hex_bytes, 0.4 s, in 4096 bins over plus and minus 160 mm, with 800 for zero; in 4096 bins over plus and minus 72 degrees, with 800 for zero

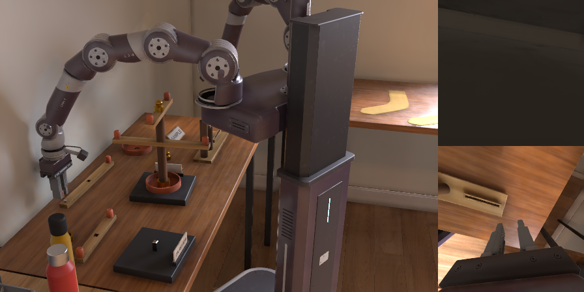R 24 753 1923, 0 100 1, -23 -1 97, 30. L -488 806 1367, 0 100 0, 29 0 96, 19. Base. Camera 856, 0 43 90, 100 1 0

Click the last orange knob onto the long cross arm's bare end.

800800800800800800AF17A982783E800800800FF2800800800
